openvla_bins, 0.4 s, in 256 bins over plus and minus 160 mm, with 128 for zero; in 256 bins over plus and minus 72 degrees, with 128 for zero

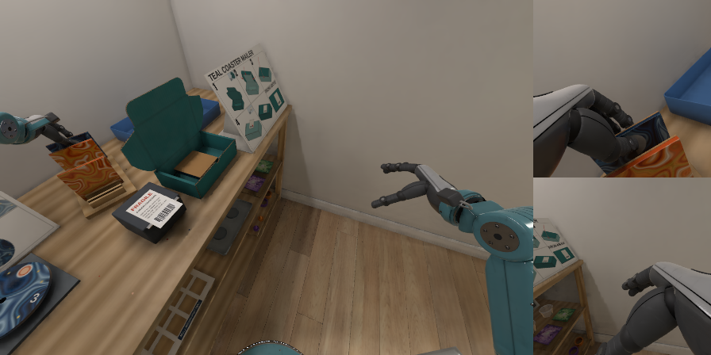R 282 18 472, -57 14 81, 49 -73 47, 96, tips 15 -12 123, 21 106 124, 4 106 125. L -614 -112 601, 5 35 93, 70 66 -29, 1, tips 18 -37 124, 27 -53 125, 4 -53 125. Base. Camera 482, 0 -68 -73

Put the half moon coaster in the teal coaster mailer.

128 128 128 128 128 128 255 128 128 128 128 128 128 128 128 128 128 85 82 128 128 128 0 128 128 128 128 128 128 128 127 128 128 128 128
